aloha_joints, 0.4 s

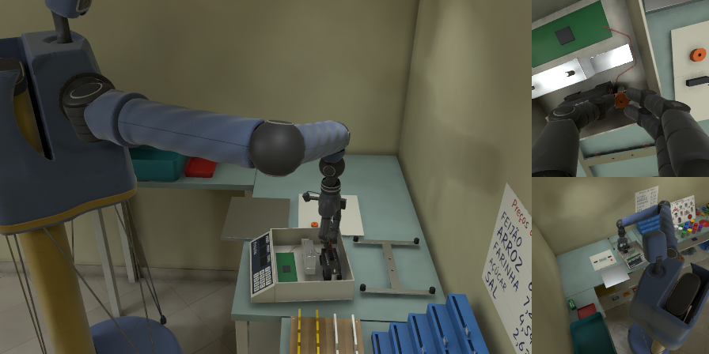R joints 102 62 -119 107 -70 -1 91, 681 -474 87, 1 0 -100, 74 68 1, 14, tips 0 -19 176, 15 17 177, -15 17 177. Torso joints 747. Base. Camera -79 -1553 1048, 39 78 -49, 89 -45 -1
[1.774, 1.087, -2.081, 1.865, -1.224, -0.014, 1.581, 0.09, 0.000, -0.019, 0.176, 0.015, 0.017, 0.177, -0.015, 0.017, 0.177, 0.747, 0.000, 0.000, 0.000]

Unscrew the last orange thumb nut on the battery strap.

[1.816, 1.076, -2.136, 1.866, -1.198, 0.001, 0.825, 0.00, 0.000, -0.010, 0.173, 0.015, 0.013, 0.176, -0.015, 0.010, 0.176, 0.745, 0.000, 0.000, 0.000]
